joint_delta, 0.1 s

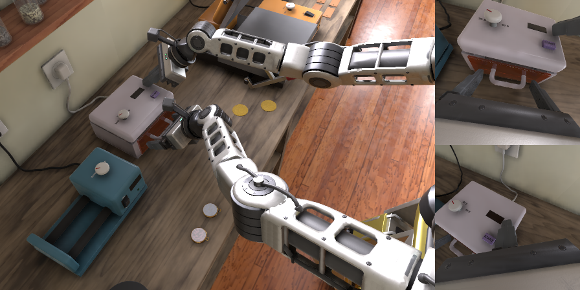R joints 58 9 -22 41 37 -51 145, 734 -176 107, 68 28 -68, 53 -83 19, 0. L joints 71 -12 -107 39 -147 43 80, 646 -88 40, 76 -10 -64, -13 -99 0, 100. Torso joints 411. Camera 271 385 770, 25 -54 -81, -91 -40 -2

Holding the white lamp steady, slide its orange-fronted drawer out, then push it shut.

R509487497448500518486501 L511517502542496521512500 T499
